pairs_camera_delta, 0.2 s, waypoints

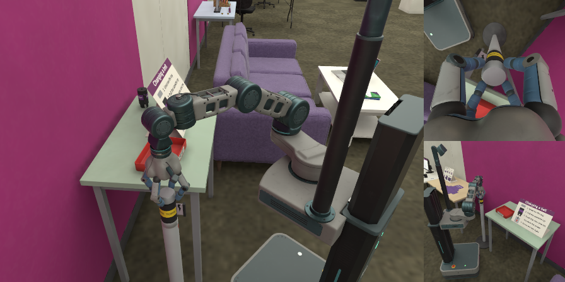R -144 165 959, 0 82 57, -96 -16 24, 58, tips 0 -39 157, 39 0 157, 0 38 157, -39 0 157. Base. Camera 833, 0 -83 -56

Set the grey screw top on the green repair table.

position x=+0 y=-1 z=-1 rotation rx=-0.3 ry=+14.3 rz=+10.2 grip=-10 thumb thumb_x=+0 thumb_y=+3 thumb_z=+0 index index_x=-2 index_y=+0 index_z=+0 middle middle_x=+0 middle_y=-4 middle_z=+0 ring ring_x=+3 ring_y=+0 ring_z=+0 | base forward=+0 left=+0 turn_left=+0.0
